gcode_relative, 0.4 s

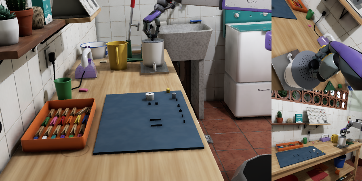R 487 -580 196, 0 0 -100, 100 -8 0, 28, tips 15 23 122, 24 66 123, 7 66 123, -9 31 78, -18 32 70. Base. Camera 1528 1010 513, -47 -82 -32, -86 51 -6

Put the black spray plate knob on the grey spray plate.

G91 G1 X0.3 Y0.1 Z-0.9 A0.0 B0.0 C-9.0 S10.6
M100 (thumb) 0.2 6.8 -3.0
M100 (index) -1.3 -3.1 -0.7
M100 (middle) -0.2 -2.7 -1.1
M100 (ring) 0.2 -1.5 -6.0
M100 (little) 2.7 -1.7 -7.4
